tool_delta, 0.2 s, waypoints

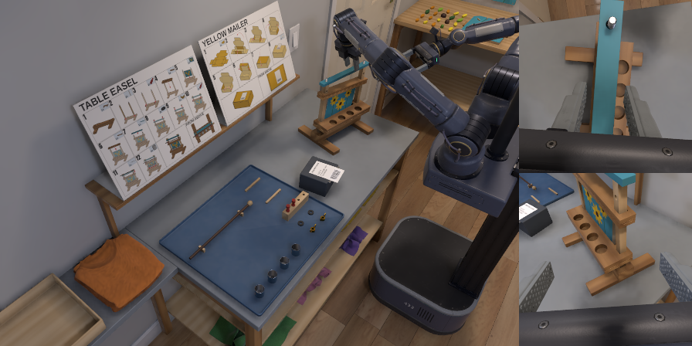R 607 873 1577, -88 43 -20, -23 0 97, 110. L 371 839 1520, 28 93 24, 63 1 -78, 38. Base. Camera 1159, 0 69 73, 100 0 0

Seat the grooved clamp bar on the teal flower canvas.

R500500500 L501504476504501497497 B500500500
